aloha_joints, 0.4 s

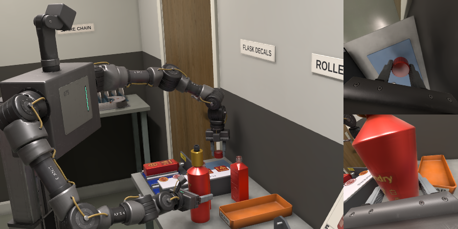R joints 30 13 -63 81 -7 -4 -148, 550 107 977, 49 85 -20, 87 -50 0, 77. L joints 81 52 -118 51 -57 16 7, 526 607 943, 1 0 -100, 100 2 1, 42. Torso joints 907. Base. Camera 911 -1372 1738, -28 92 -28, 96 27 -7
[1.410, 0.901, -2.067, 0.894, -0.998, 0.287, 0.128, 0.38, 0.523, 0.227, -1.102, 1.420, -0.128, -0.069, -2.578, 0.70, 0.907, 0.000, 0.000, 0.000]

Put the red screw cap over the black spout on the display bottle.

[1.547, 0.957, -1.943, 1.221, -1.194, 0.118, 0.560, 0.31, 0.525, 0.227, -1.102, 1.421, -0.131, -0.075, -2.576, 0.64, 0.907, 0.000, 0.000, 0.000]
